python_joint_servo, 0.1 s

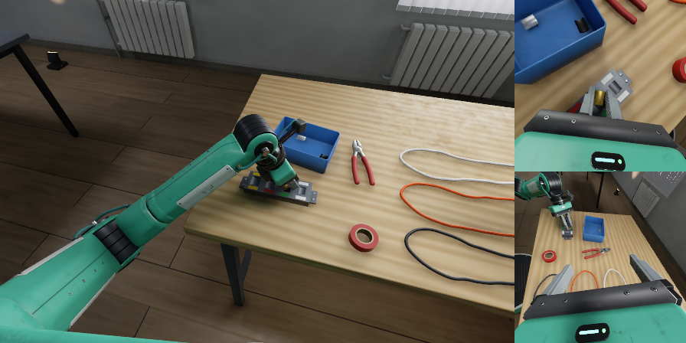R joints 22 61 13 101 -72 86 -65, 550 -448 278, 44 72 -53, 89 -28 36, 110. L joints 43 13 -50 103 -134 90 -1, 568 -49 36, 21 -42 -88, -89 -45 0, 21. Torso joints 577. Camera 132 4 566, 66 5 -75, 8 -100 0
right.servo_j([0.376, 1.064, 0.230, 1.766, -1.257, 1.504, -1.127])
right.gripper.move(0.110)
left.servo_j([0.753, 0.228, -0.866, 1.801, -2.337, 1.569, -0.026])
left.gripper.move(0.021)
torso.move(0.577)

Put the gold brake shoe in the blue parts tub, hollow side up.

left.servo_j([0.759, 0.227, -0.861, 1.805, -2.329, 1.575, -0.023])
left.gripper.move(0.017)
